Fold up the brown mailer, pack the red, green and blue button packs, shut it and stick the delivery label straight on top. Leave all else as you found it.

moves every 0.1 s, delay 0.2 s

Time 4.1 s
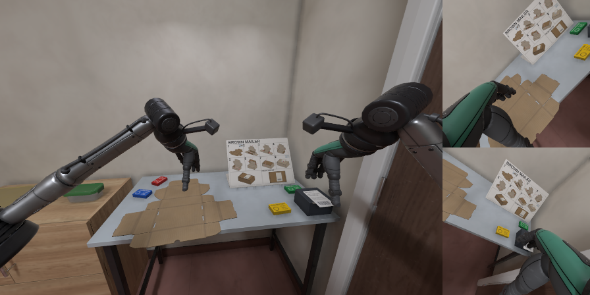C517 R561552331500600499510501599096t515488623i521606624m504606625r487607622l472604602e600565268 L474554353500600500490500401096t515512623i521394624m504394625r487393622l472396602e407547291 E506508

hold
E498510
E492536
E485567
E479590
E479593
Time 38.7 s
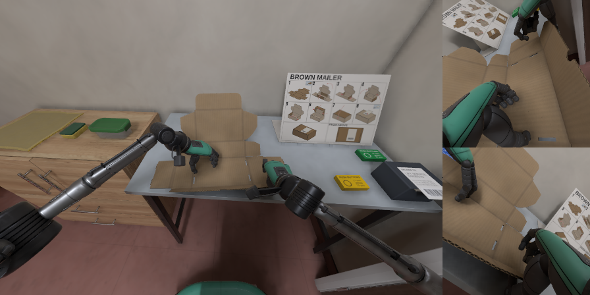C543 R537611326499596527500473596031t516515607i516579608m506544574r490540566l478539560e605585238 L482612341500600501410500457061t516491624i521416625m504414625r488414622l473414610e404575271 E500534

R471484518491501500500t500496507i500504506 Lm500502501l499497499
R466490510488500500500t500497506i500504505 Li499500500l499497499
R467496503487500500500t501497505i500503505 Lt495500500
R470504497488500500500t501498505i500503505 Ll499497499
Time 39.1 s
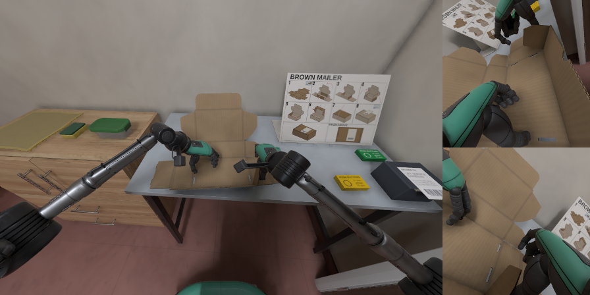C543 R529603335500598521501479598040t514509614i515583615m506544574r490540566l478539560e594589252 L482612341500600501410501457061t515491624i522416625m504415625r488414622l473415610e404575271 E500534

R475510494490500500500t502500503i500503505 Lt495500501
R481514492493500500500t503500505i500502506
R492509496496500500500t499502503i500502504e497501503 Lm501502501
R513495509501500500500t503501502i500501502 Lt495501500
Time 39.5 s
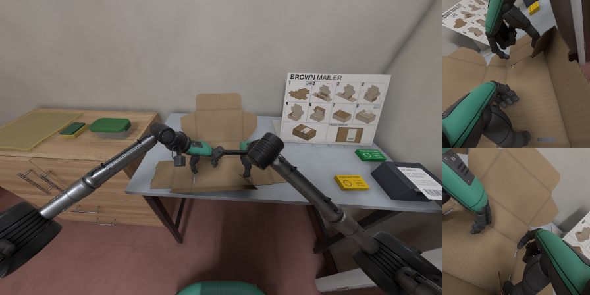C543 R517603334500600504500496600045t513506621i515588621m506544574r490540566l478539560e581591262 L482612341500600501410501457061t515491624i521416625m504415625r488414622l473416611e404575271 E500534

R532486519504498500500t502499500 Lt496503500l499494498
R542488517503493500500t506496500 Lt499498500i500502500m500502500l499496499
R538495510501490500500t500496501 Lt500493499i500505500m500503499
R521499505t498497501 Lt500490499i500506500
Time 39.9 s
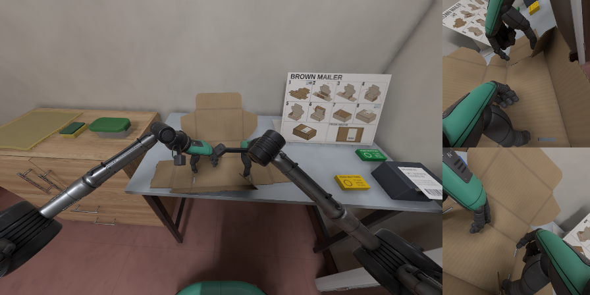C543 R521602336500600504499496600045t516508624i515590625m506544574r490540566l478539560e584589262 L482612341500600501410500457060t515491625i521416625m504415626r488414622l473416611e404575271 E500534

R506500503500498500500 Lt500492499i500503500
Lt500493500i500502500m500501500l500499499
Lt500496500i500502500
Lt500498500i500502500m500499500
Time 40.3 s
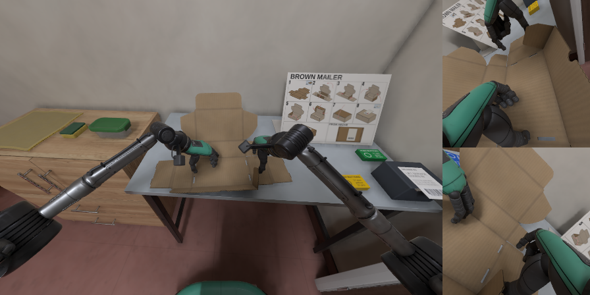C543 R531600338499600505490495599049t516503625i515590625m506544574r490540566l478539560e593587259 L482612341500600501410500457057t515490624i521416625m504417625r488414622l473414610e404575271 E500534

R500501502500500500500 Lt500499500
R499503503 Lt500499500i500501500
Lt500499501m500498501
Lt500500501
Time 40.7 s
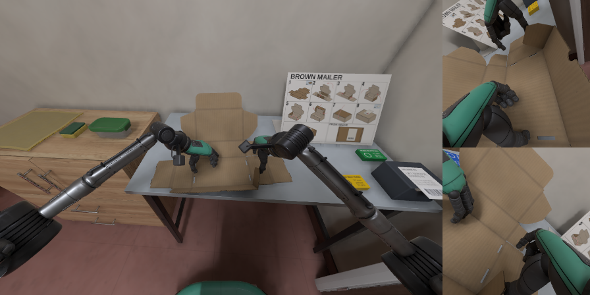C543 R531600338499600505490495599049t515503625i515590625m506544574r490540566l478539560e593587259 L482612341500600500410500457058t515490624i521416625m504417625r488414622l473416611e404575271 E500534

R500501502 Li500500501
hold
R500501502
R513503506499496500500
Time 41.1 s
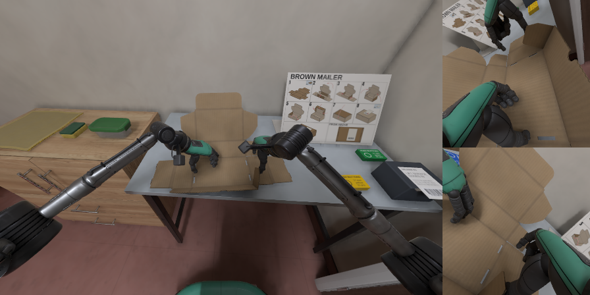C543 R531601338499600505490495599049t515503625i515590625m506544574r490540566l478539560e593587259 L482612341500600500410500457058t516490624i521416625m504417625r488414622l473416611e404575271 E500534

R530505512499491499500
R540507516499488499500
R540508518499487500500
R533509524498487500500
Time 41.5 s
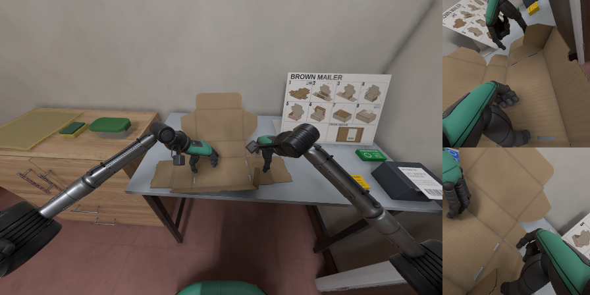C543 R537602340500600504484496599049t515503625i515590625m506544574r490540566l478539560e597585257 L482612341500600501410500457058t516489624i521416626m504417625r488414622l473416611e404575271 E500534

R522510531498488499500
R510512535499488499500
R499514533499487500500
R485517524499487500500
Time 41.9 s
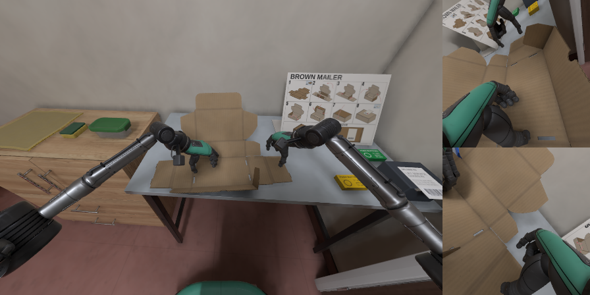C543 R551605350500600502466498594049t515503625i515590625m506544574r490540566l478539560e602580257 L482612341500600501410500457058t516490624i521416626m504417625r488414622l473416611e404575271 E500534

R473520513499487499500
R478510499499491499500
R492493486
R497483477
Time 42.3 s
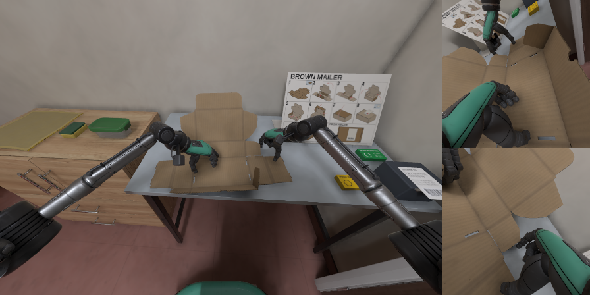C543 R546612359500600500449500586049t515503625i515591625m506544574r490540566l478539560e595580265 L482612341500600501410500457058t516490624i521417626m504417625r488414622l473416611e404575271 E500534

R493480475
R485482479502497501500i501500501
R477486485505493503500i501500501
R473492494506488504500
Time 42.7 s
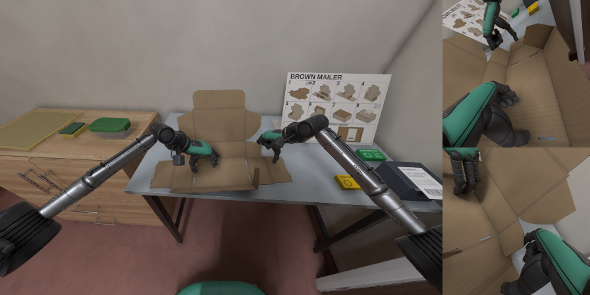C543 R543606351500600500446500584050t515503625i514591625m506544574r490540566l478539560e598580262 L482612341500600501410500457058t516490624i521417626m504417625r488414622l473416611e404575271 E500534

R472498504505483504500i501500500
R474504511503481504500
R476510516503481504500i501501499
R481514518502481503500
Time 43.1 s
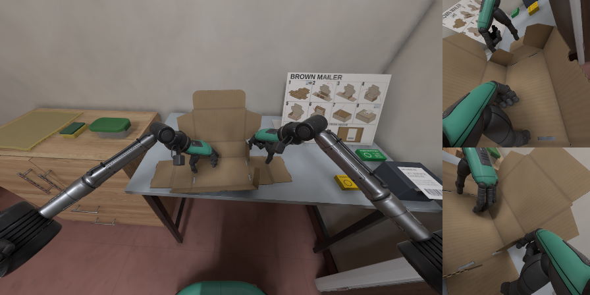C543 R533602348495600507433491574049t515503625i515590626m506544574r490540566l478539560e597581262 L482612341500600501410500457058t516490624i521417626m504417625r488414622l473416611e404575271 E500534

R487515520500481501500i501503499
R503504508499488499500
R522488491499497497500i500501499
R540484482499499496500t500502497i499497496
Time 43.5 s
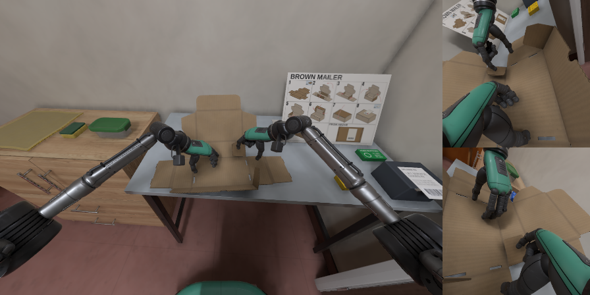C543 R524607354488599507416486552049t515503625i516590625m506544574r490540566l478539560e590581269 L482612341500600501410500457058t516490624i521417626m504417625r488414622l473416611e404575271 E500534

R549492482498495497500t500505499i499494501 L498514499
R545502487498492498500t500516500i500484499m500500498r500500498l501500498
R534507493499489499500t500498501i500500499m500500499r500500499l501500500 L498515499
R527510496499488500500t500498496i500498489m500500501r500500501
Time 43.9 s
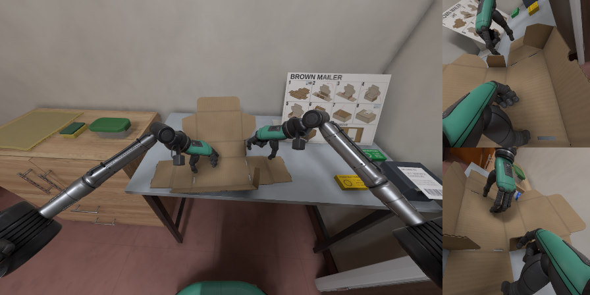C543 R538602349492600505412490547045t515506623i515588623m506544574r490540566l478539560e599577265 L482612341500600501410500457058t516490624i521416626m504417625r488414622l473416611e404575271 E500534

R525511497499488500500t501500488i501499484r500500501l500500501
R523512498499488499500t501511486i501494491m500500501
R521514498499488499500t501516496i501489499m500500498r500500498l500500498
R516518499499489500500t499499497i500500498m500500499r499500500l500500501
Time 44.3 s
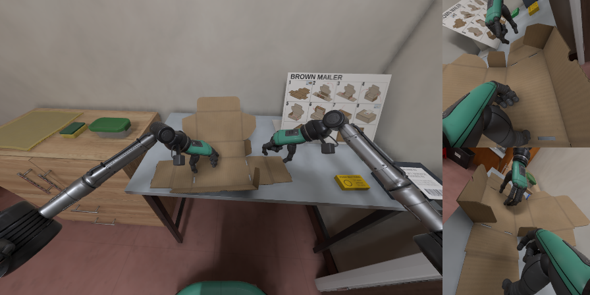C543 R551605345491600503406491532038t515509620i515580614m506544574r490540566l479539559e603575262 L482612341500600501410500457058t516490624i521417626m504417625r488414622l473416611e404575271 E500534

R511522500500489500500t499498495i499502498m500500501l500500501
R506518501500492500500t500495494i500505495m500500501r500500501l500500501
R502509502500496499500t501499495i500502498
hold
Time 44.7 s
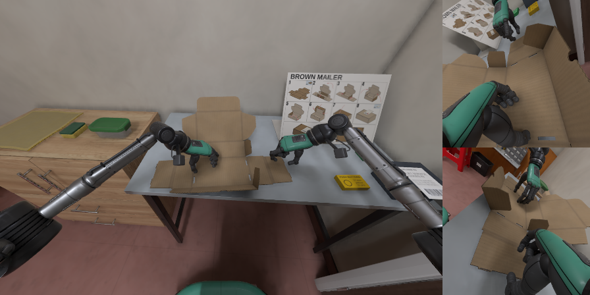C543 R558612344491600502402491516028t515517612i516576610m506544574r490540566l479539560e602575263 L482612341500600501410500457058t516490624i521417626m504417625r488414622l473416611e404575271 E500534

Rt500500499
R500501501
R500501500499500500500
R501501498
R501501498499500500500
